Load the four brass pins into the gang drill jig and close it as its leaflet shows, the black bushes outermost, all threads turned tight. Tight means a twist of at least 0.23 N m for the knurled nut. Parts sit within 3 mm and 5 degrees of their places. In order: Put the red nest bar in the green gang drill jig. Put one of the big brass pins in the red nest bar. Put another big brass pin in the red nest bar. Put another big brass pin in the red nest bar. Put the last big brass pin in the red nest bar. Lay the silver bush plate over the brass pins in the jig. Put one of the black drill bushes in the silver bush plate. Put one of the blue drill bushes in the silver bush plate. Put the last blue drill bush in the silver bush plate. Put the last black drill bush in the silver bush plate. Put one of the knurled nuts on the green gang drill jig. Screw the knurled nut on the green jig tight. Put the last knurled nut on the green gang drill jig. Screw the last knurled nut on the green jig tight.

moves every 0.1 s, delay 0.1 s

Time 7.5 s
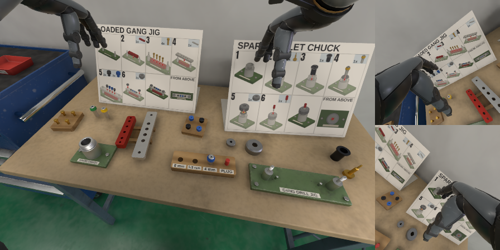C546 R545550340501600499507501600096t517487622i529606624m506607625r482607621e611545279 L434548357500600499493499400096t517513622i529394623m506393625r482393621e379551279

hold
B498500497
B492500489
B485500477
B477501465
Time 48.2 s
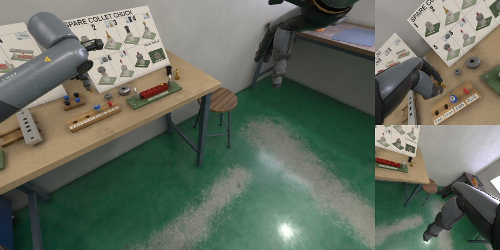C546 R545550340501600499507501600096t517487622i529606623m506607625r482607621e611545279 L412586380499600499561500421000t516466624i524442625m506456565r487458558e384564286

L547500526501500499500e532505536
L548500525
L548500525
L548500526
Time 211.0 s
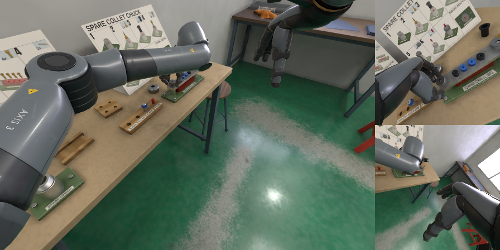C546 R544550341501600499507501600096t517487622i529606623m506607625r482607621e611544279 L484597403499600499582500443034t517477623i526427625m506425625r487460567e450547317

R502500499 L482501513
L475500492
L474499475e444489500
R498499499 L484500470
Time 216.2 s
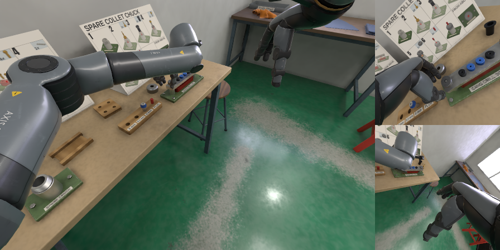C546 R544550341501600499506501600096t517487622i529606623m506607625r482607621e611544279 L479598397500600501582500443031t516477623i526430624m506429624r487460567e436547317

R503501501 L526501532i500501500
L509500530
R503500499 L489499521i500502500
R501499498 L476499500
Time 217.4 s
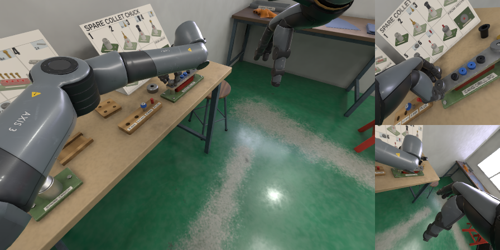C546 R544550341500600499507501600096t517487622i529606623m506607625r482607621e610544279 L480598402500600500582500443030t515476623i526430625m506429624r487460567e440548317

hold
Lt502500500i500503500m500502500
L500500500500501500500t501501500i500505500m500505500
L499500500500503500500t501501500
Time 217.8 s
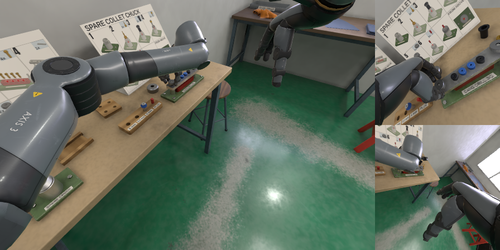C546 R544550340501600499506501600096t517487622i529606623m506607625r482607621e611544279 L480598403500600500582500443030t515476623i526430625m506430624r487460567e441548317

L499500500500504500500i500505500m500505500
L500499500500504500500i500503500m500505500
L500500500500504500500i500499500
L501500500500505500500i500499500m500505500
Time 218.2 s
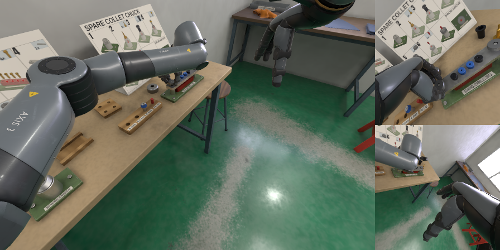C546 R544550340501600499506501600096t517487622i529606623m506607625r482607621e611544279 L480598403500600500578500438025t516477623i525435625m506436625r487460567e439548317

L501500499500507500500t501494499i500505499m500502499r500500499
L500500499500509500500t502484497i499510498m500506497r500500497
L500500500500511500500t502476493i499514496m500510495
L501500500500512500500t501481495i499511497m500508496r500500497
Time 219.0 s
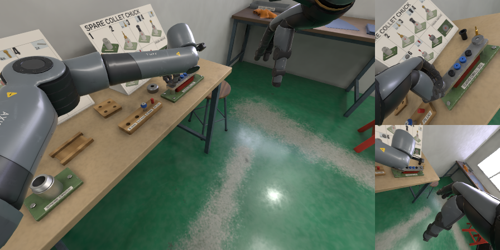C546 R544550340501600499506501600096t517487622i529606623m506607625r482607621e611544279 L480598402499600500556500417020t518474623i525435625m506439623r487460561e429546316

L501499501500512499500
L502499500500513500500r500499497
L502499500500513500500
L502499501500513500500
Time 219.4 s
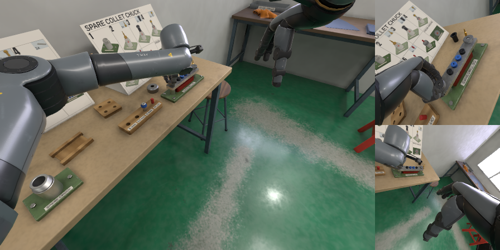C546 R544550340501600499506501600096t517487622i529606623m506607625r482607621e611544279 L480598403499600500543500410020t517473623i525435625m506440623r487459559e425546315

L502499500500513500500r500499499
L503499500501513500500
L503499500500510499500
L503499500500507499500
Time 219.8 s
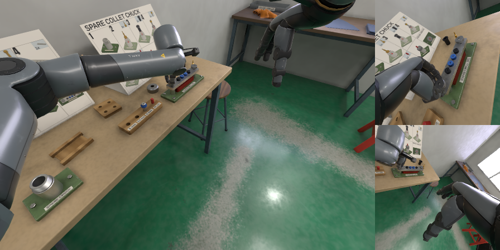C546 R545550340501600499506501600096t517487622i529606623m506607625r482607621e611544279 L480598403499600500524500403019t518473623i525434625m506440623r487458557e420547313

L503499500500506500500
L503499500500506500500
L503499500500506500500
L504499500500506500500
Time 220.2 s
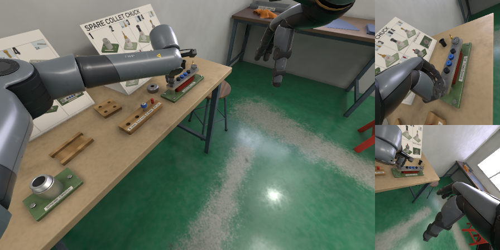C546 R545550340501600499506501600096t517487622i529606623m506607625r482607621e611544279 L480598403499600500517500402019t518473623i525434625m506441623r487458557e418547313

L504499500500507499500e498495499
L504499500500507499500t499475491i499518494m500506497r500499500e496497498
L504499500500506500500
L504499500500506500500
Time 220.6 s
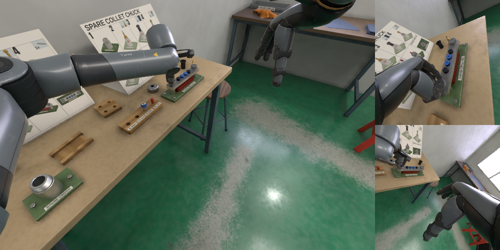C546 R545550340501600499506501600096t517487622i529606623m506607625r482607621e611544279 L480598403500600500508500400020t518473623i525434625m506441623r486457557e417546312

L504498500500507500500
L504498500500507500500
L504499500500507499500
L501500500500498500500
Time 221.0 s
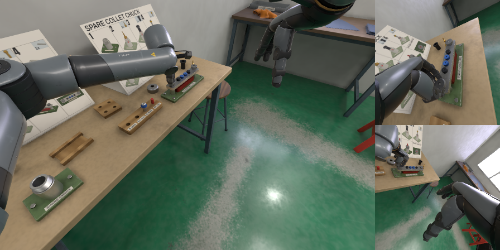C546 R545550340501600499506501600096t517487622i529606623m506607625r482607621e611544279 L480598403499600500502500400020t519473623i525434625m506441623r486457557e416546312

Lt497475491
hold
hold
Lt502474492i498521494m500508498
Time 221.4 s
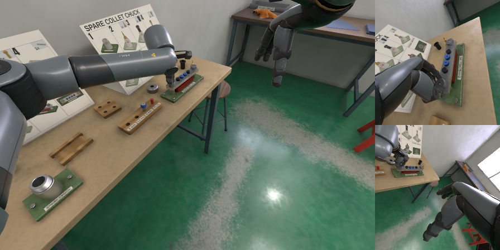C546 R544550340501600499506501600096t517487622i529606623m506607625r482607621e611544279 L479598403499600500504500400017t512471622i525434625m506442623r486457557e416547312

L500500500500500500500
Lt507476492i498521493
hold
hold
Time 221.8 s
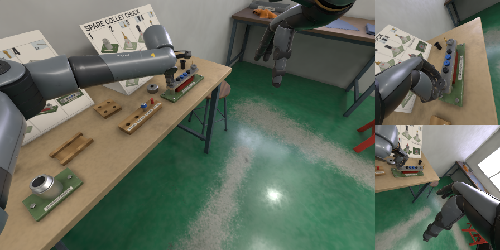C546 R544550340501600499506501600096t517487622i529606623m506607625r482607621e611544279 L479598403499600500504500400015t512471622i525435625m506444623r486457557e415547312

L500500500500500500500t508475491i498522492m500504498
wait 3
L500500500
Lt508474491m500502499
hold
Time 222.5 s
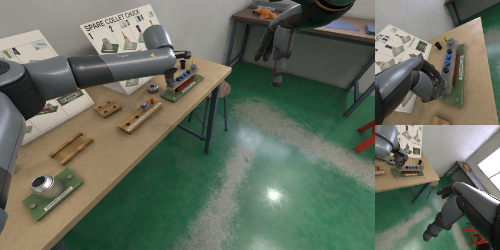C546 R544550340501600499506501600096t517487622i529606623m506607625r482607621e611544279 L478598403499600500504500400016t514471623i525434625m506445623r486457557e415547312

hold
Lt507478493i498518494m500501500
Lt503491498i499508498
Lt499500500i500499500m500499500
Lt500501500
Lt500501500i500499500m500498500
Lt500502500i500498500m500497500
Lt500504499i500496499m500494500
Lt502510500i501492499m500483501r500502504
Lt503508500i501494499r500501505
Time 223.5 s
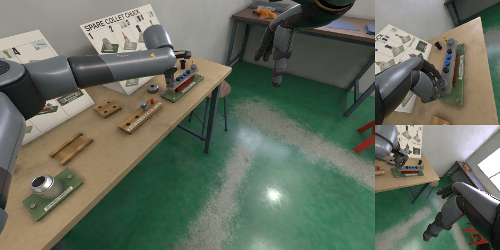C546 R544550340501600499506501600096t517487622i529606623m506607625r482607621e611544279 L478598403499600500504500400024t513475623i526430625m506440623r486457557e415547312

Lt503504501i500497500r500501505
L500499500t502500501r500501505
L501488500500501499500t501504500i500495500m500494500r500501505
L503474499t501510500i501490500m500489500r500501504
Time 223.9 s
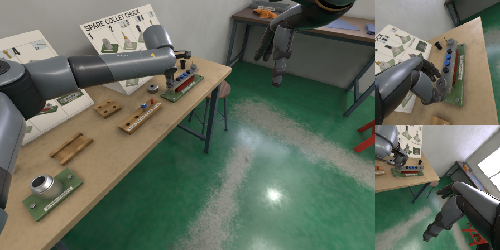C546 R544550340501600499506501600096t517487622i529606623m506607625r482607621e611544279 L478598403499600500504500400039t516481623i526425625m506426624r487459563e415547312

L505460497500497499500
L507452495499493499500
L510457493499488500500i500498500e515479502
L513471491500484500500m500499501e518481503
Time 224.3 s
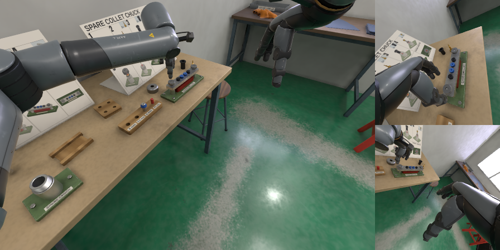C546 R544550340501600499506501600096t517487622i529606623m506607625r482607621e611544279 L481583402501600500508500400058t517490623i527416625m506416624r487460566e417541312

L515482489500482500500e519489504
L515487490500481500500e522492505
L514490491500483501500
L511492492499486501500
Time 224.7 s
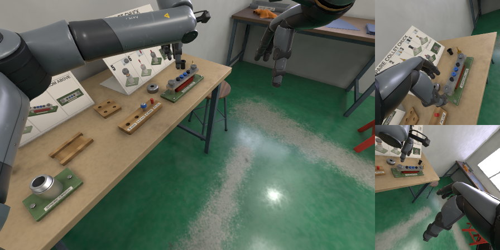C546 R544550340501600499506501600096t517487622i529606623m506607625r482607621e611544279 L487572397501600500537500407060t517491623i527415625m506415625r487460566e427534313

L507495494499491500500
hold
hold
hold
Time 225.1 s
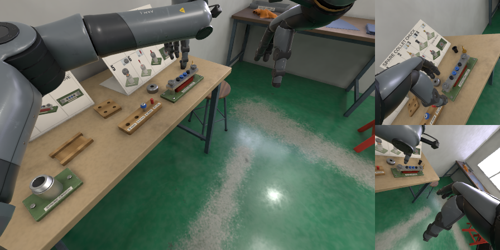C546 R544550340501600499506501600096t517487622i529606623m506607625r482607621e611544279 L490571395500600500547500412060t517491623i527415625m506415625r487460566e430534314

hold
L501500500
L501500501
hold
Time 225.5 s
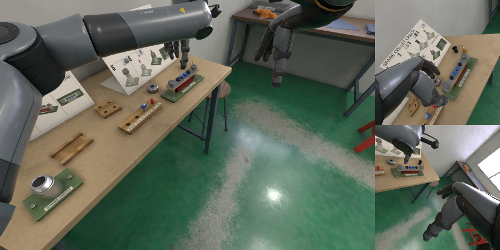C546 R544550340501600499506501600096t517487622i529606623m506607625r482607621e611544279 L490571395500600500547500412060t517491623i527415625m506415625r487460566e430534314

hold
hold
L496506503500495500500t500494500i500504500m500505500
L492514506500491500500i500505500
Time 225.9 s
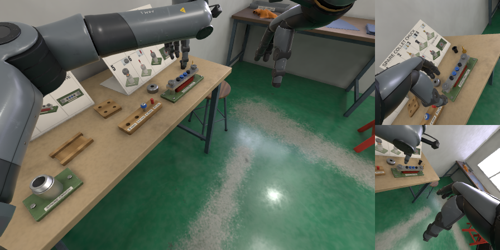C546 R544550340501600499506501600096t517487622i529606623m506607625r482607621e611544279 L490571396500600500548500412060t517491623i527416625m506415625r487460566e431534314

L489521509500487500500t500494500m500505500
L486525511500484500500t500496500i500505500m500506500
L485528511500484500500t500496500i500505500
L486530510500485500500
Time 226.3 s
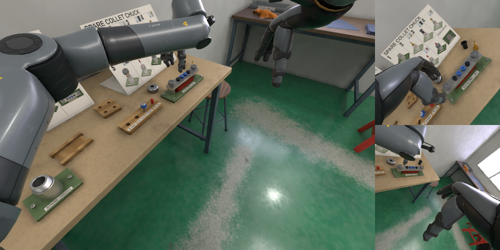C546 R544550340501600499506501600096t517487622i529606623m506607625r482607621e611544279 L484580400500600500565499424046t517485623i526422625m506422625r487460566e434538315

L490533507500489500500t500494500i500503500m500503499e509512503
L494533505500493500500t500499500i500501500m500501500e506512502
L497527502t500496500i500503500m500503500
L500519500t500501500i500500499m500499500
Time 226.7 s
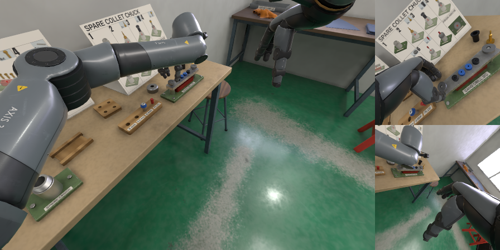C546 R544550340501600499506501600096t517487622i529606623m506607625r482607621e611544279 L480595403501600499575499434039t517481623i526425625m506426625r487460566e438545317

L500510499i500499500m500499500
hold
L500499500
hold
Lt500498500i500503500m500503500
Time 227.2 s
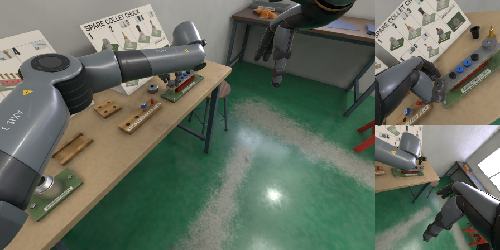C546 R544550340501600499506501600096t517487622i529606623m506607625r482607621e611544279 L481598403501600500575499434040t517481623i526424625m506425625r487460566e437546317

L499499500501501501500t500495500i500505500m500505500
Li500505500m500505500
L499500500500502501500t500496500i500505500m500505500
L500500500500504500500t500497500i500505500m500505500
L500500500500505500500t500497500i500505500m500505500
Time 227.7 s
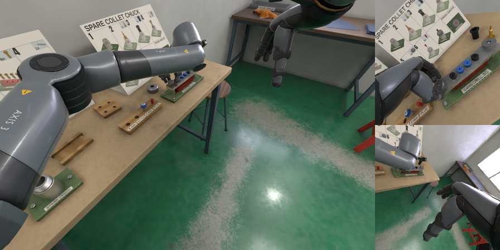C546 R544550340501600499506501600096t517487622i529606623m506607625r482607621e611544279 L480598403499600500574501433030t517477623i526430625m506430625r487460566e437546317

L500500500500505500500t500496500i500505500m500505500
L499500500500506500500t500501500i499505500m500505500
L500500499500507500500t500495499i500503499m500502499
L500500499500509500500t501484496i499507498m500506497r500500498
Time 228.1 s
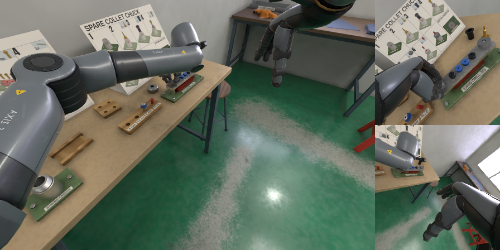C546 R544550340500600499506501600096t517487622i529606623m506607625r482607621e611544279 L480598403499600500568501427025t517476624i525434625m506435625r487460566e434546317

L500500499500509500500t502474492i499511496m500510495r500500497
L500499500500509500500t502472490i499514495m500512494
L500499500500509500500t502473490i499515495m500513494r500500497
L500499500500509500500m500513495r500500497
